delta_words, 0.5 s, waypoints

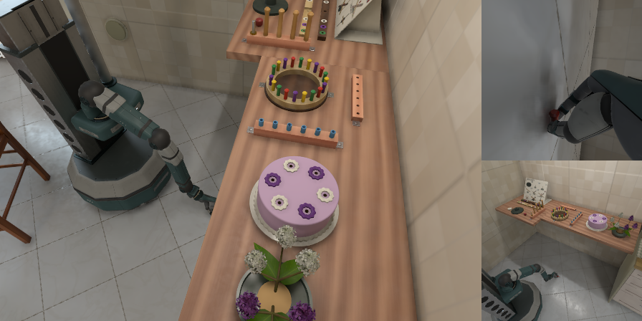R -149 1524 753, 22 71 -67, 95 -1 31, 0, tips 15 36 124, 16 58 126, 6 44 66. Base. Camera 1537, 0 80 60, 100 0 0

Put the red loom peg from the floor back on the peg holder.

R left 2 up 21 tipaway 0t501504499i501494499m500500499 B500500500
